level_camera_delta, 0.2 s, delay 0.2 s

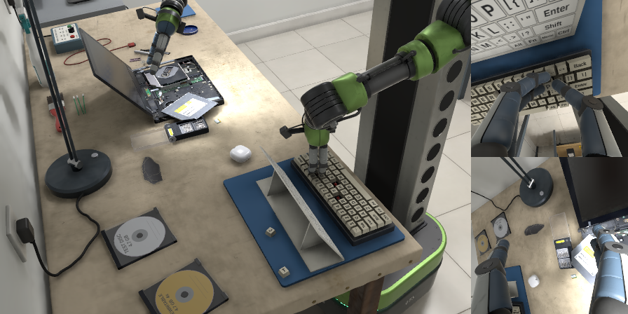R -265 602 1117, -42 83 -38, -18 33 93, 126, tips 0 -75 146, 12 74 147, -12 74 147. L 139 764 858, 1 100 0, -1 0 100, 6, tips 0 12 146, 12 -7 146, -12 -14 147. Base. Camera 824, -5 64 76, 100 7 0

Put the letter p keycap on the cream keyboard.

R500500500500500500500 L500500500500500500504t500502500i500497500m500498500 B500500500
